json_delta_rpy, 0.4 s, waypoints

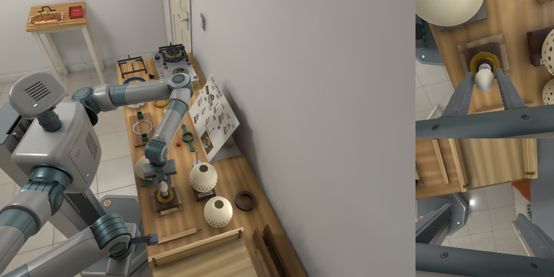R 409 -428 324, 0 0 -100, 0 -100 0, 128. L 431 -56 144, 0 0 -100, 97 23 0, 44. Base. Camera 619 -641 1166, 0 65 -76, 100 2 2

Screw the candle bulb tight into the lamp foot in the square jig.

{"right": {"position": {"x": -0.2, "y": -0.2, "z": 0.3}, "rotation": {"roll": -0.1, "pitch": -0.1, "yaw": 0.0}}, "left": {"position": {"x": -0.4, "y": -0.3, "z": 0.4}, "rotation": {"roll": 0.0, "pitch": -0.1, "yaw": 58.8}}, "base": {"forward": 0.0, "left": -0.1, "turn_left": 0.0}}
